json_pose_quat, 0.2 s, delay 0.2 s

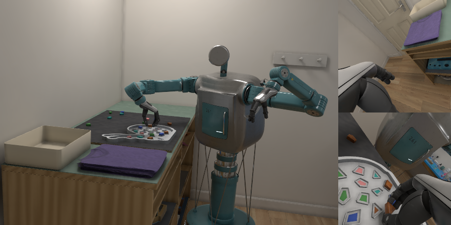R 493 -172 928, 0 0 -100, -84 54 0, 19, tips 15 31 124, 24 64 125, 7 64 125. L 369 441 1080, 0 0 -100, -100 0 0, 96, tips 15 12 123, 21 -106 124, 4 -106 125. Base. Camera 1706 1304 1406, -66 -72 -21, -74 67 5
{"right": {"position": [0.493, -0.172, 0.928], "rotation": [0.000, -0.479, 0.878, 0.000], "gripper": 0.019, "thumb": [0.015, 0.031, 0.124], "index": [0.024, 0.064, 0.125], "middle": [0.007, 0.064, 0.125]}, "left": {"position": [0.369, 0.441, 1.080], "rotation": [0.000, 0.707, -0.707, 0.000], "gripper": 0.096, "thumb": [0.015, 0.012, 0.123], "index": [0.021, -0.106, 0.124], "middle": [0.004, -0.106, 0.125]}, "base": [0.000, 0.000, 0.000]}

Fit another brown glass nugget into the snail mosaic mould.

{"right": {"position": [0.484, -0.177, 0.905], "rotation": [0.001, -0.470, 0.883, 0.002], "gripper": 0.004, "thumb": [0.016, 0.036, 0.123], "index": [0.023, 0.062, 0.125], "middle": [0.007, 0.062, 0.124]}}
